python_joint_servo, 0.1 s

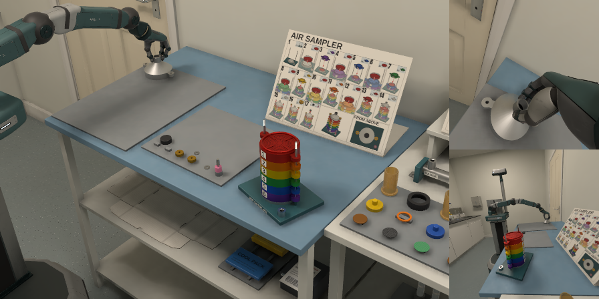R joints -85 73 37 32 14, 106 803 77, -14 5 -99, 27 96 1, 22, tips 15 27 124, 21 64 125, 4 64 125. Torso joints 670. Base. Camera 1645 -703 1085, -53 64 -56, 79 60 -6
arm.servo_j([-1.485, 1.279, 0.639, 0.557, 0.240])
arm.gripper.move(0.022)
arm.move_thumb(0.015, 0.027, 0.124)
arm.move_index(0.021, 0.064, 0.125)
arm.move_middle(0.004, 0.064, 0.125)
torso.move(0.670)
base.move(0.000, 0.000, 0.000)

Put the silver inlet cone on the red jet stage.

arm.servo_j([-1.485, 1.270, 0.639, 0.566, 0.240])
arm.gripper.move(0.007)
arm.move_thumb(0.016, 0.045, 0.119)
arm.move_index(0.020, 0.053, 0.122)
arm.move_middle(0.004, 0.057, 0.123)
